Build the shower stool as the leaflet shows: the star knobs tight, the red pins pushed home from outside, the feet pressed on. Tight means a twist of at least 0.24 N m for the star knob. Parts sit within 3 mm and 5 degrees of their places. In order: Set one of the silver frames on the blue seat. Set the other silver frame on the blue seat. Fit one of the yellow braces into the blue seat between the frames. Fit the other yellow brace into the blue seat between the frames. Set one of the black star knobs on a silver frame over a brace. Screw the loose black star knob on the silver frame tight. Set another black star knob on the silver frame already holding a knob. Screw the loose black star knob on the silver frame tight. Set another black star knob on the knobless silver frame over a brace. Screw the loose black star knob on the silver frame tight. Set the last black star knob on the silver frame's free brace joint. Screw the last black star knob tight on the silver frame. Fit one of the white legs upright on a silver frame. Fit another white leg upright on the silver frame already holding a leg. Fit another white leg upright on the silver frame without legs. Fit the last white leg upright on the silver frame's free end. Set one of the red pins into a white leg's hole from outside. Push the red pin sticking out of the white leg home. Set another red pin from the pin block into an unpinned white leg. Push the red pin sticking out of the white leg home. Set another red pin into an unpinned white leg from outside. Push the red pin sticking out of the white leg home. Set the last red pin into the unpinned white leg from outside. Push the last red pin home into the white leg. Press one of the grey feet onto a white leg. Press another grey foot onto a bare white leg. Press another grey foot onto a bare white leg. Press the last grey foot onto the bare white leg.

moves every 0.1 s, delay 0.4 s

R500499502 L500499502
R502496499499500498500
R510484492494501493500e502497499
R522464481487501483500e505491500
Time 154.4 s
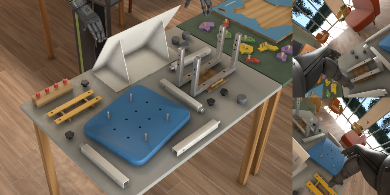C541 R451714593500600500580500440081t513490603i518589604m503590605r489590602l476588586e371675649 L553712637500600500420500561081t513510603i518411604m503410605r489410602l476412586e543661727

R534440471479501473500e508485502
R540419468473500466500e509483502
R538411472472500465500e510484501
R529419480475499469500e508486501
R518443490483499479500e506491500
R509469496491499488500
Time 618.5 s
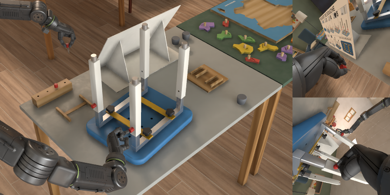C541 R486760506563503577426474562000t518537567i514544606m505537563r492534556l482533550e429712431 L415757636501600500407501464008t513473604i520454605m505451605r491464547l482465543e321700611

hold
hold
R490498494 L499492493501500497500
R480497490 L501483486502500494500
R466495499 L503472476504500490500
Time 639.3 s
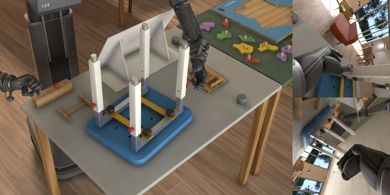C541 R401752547559502419578474557000t518537567i515541605m505537563r492534556l482533550e302708589 L548760579437498422433450555036t544465600i521412603m506421608r491466572l485467557e522705673

Lt498512509i493529520m499532515r501516510l501502501
Lt492523512i492558523m500571504r503556512l506528509
Lt482533508i495566513m501577473r505578484l513558496
Lt473538497i499546502m502550458r505561461l514556473
Lt479527494i501520498r503527462l505533464
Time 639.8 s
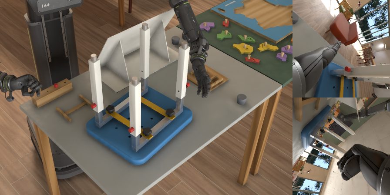C541 R401752547559502419578474557000t518537567i515540605m505537563r492534556l482533550e302708589 L548760579437498422433450555022t550414562i521383586m504377591r485383587l465405578e522705673

Lt488514495i500504499l504508478
Lt495504498i500504499m500501496r501501494l503500494
Lt497502499r500500495l501500497
L496499498t498502499
L493499495
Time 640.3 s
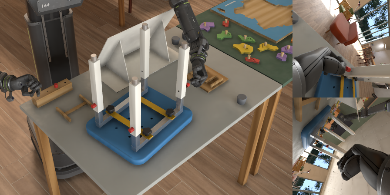C541 R401752547559502419578474557000t518537567i515541605m505537563r492534556l482533550e302708589 L548760579437498422433450555000t525457570i514456606m505463567r491466564l479468559e522705673

L491499492
L492499492
L493500493
L493500494
L491499493
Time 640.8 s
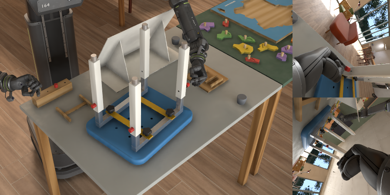C541 R401752547559502419578474557000t518537567i515541605m505537563r492534556l482533550e302708589 L547760579437498422433450555000t518462567i514459605m505463563r492466556l481468550e522705673

L490499491
L489498490
L489499490i499496501
L490499491
L491499492
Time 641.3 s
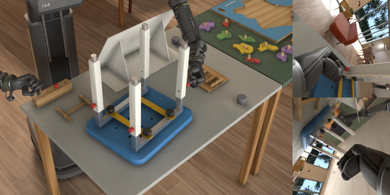C541 R401752547559502419578474557000t518537567i515540605m505537563r492534556l482533550e302708589 L545760576437498422433450555000t518463567i515462604m505464563r492466556l481468550e522705672

L492499494
hold
hold
Li499495502
Li499494502
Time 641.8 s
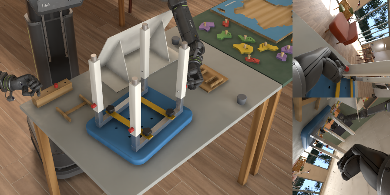C541 R401752547559502419578474557000t518537567i515540605m505537563r492534556l482533550e302708589 L543760573437498422433450555000t518463567i515463604m505464563r492466556l481468550e521706670

hold
L495499498i499493502
L499499502
L502499506i499493502
L505499509i499492502
L507499509i499493502
Li500499500
L503499504i500502499
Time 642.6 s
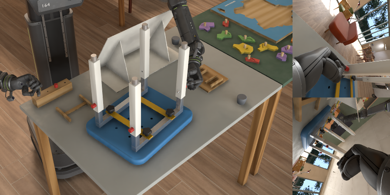C541 R401752547559502419578474557000t518537567i515541605m505537563r492534556l482533550e302708589 L543760573437498422433450555000t518463567i515462604m505464563r492466556l481468550e521706670

hold
Li500499500
Li500499500
L500499502
L504498506i500499500
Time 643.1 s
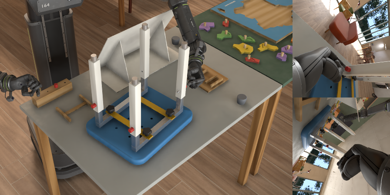C541 R400752547559502419578474557000t518537567i515540605m505537563r492534556l482533550e302708589 L544760575437498423433450556000t518463567i515460604m505464563r492466556l481468550e522706672

L508497512i500499500
L511491515
L511483515i500499500
L507479511
L503480506
L500487503i500499500
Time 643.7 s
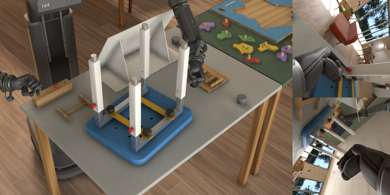C541 R401752547559502419578474557000t518537567i515540605m505537563r492534556l482533550e302708589 L546759577437498422433450555000t518463567i515462604m505464563r492466556l481468550e522705673

hold
hold
hold
hold
R499495501e500496500 L500495501e500495497
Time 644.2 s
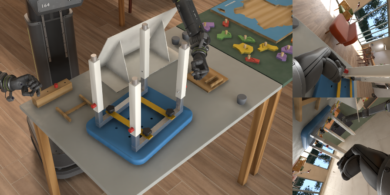C541 R401752547559502419578474557000t518537567i515541605m505537563r492534556l482533550e302708589 L549753581437498422433450555000t518463567i515463604m505464563r492466556l481468550e524701677

R499488501e501489500 L500487500e500488497
R499479501e500480500 L499478500e500479498
R499471501e499474500 L499471501e500473500
R500469501e499473500 L499469501e501472501
R500472501e500475500 L500471501e500474500
R500474501e501476500 L499473501e500475499
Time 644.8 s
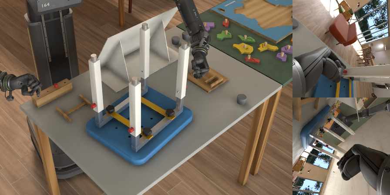C541 R401751547559502419578474557000t518537567i515541605m505537563r492534556l482533550e302707589 L549751581437498422433450555000t518463567i515463604m505464563r492466556l481468550e524699677

R499474501e501474500 L499473501e500474498
R499473500e501473499 L499473501e499474498
R499477500e503475499 L499477501e499476496
R500485501e503483498 L499485501e498484495
R500493501e502492499
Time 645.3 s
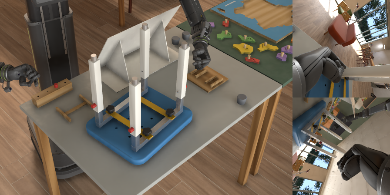C541 R401739547559502419578474557000t518537567i515540605m505537563r492534556l482533550e301696589 L549739581437498422433450555000t518463567i515463604m505464563r492466556l481468550e524687678

hold
hold
hold
hold
R499499501 Lt500499504i499495502m500500501
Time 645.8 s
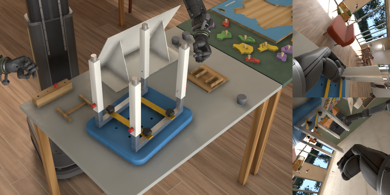C541 R401731547559502419578474557000t518537567i515541605m505537563r492534556l482533550e302687589 L549731581437498422433450555000t518463567i515463604m505464563r492466556l481468550e524678677

Lt499502517i499481505m500498513
Lt497518533i500468504m499484532
Lt496539532i502457499m500458538
Lt496542519i504466496m501449527l501500500
Lt498531504i505480496m502465510
Lt499515498m501483501
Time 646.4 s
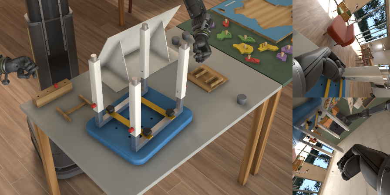C541 R401731547559502419578474557000t518537567i515540605m505537563r492534556l482533550e302687589 L549731581437498422433450555000t518463573i514456606m505464566r492466556l481468550e524678677

hold
hold
hold
hold
hold
